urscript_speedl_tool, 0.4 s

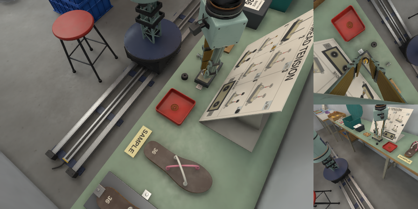R 145 549 426, 0 100 0, -20 0 98, 32. Camera 1381, -6 89 46, 100 7 0

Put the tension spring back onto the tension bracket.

speedl(in_tool([-0.004, 0.021, -0.123, 0.01, 0.00, 0.24]), a=5)
rq_move(209)
